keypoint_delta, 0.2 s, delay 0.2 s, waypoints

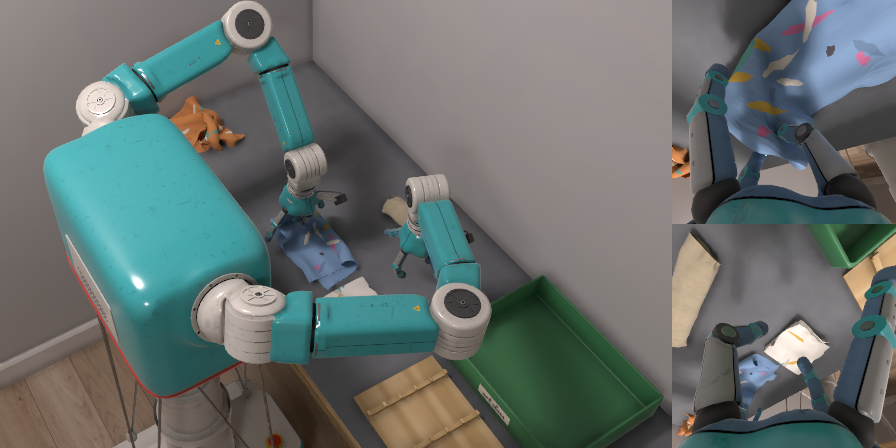R 184 1335 1038, -1 100 1, -83 -1 -56, 50, tips 0 -32 123, 96 0 109, 0 32 123, -95 0 110. L -64 1421 1229, -12 98 13, 65 18 -74, 0, tips 0 -7 119, 75 0 122, 0 -20 121, -76 0 122. Base. Camera 1484, 1 76 65, 100 -2 0

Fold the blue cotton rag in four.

R499500502494500497502500503t500502500i500500500m500498500r498500498 L502498500500500500500500500t500491493i500500500m500518492r500500500 B500500500
